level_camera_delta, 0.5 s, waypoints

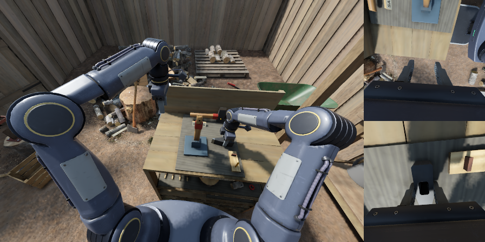R 264 626 438, 0 100 0, -11 0 -99, 36. L -83 343 428, 0 100 0, -8 0 -100, 45. Base. Camera 664, 0 71 70, 100 0 0

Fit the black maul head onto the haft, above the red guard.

R482305499500500500464 L499500500500500500500 B500500500
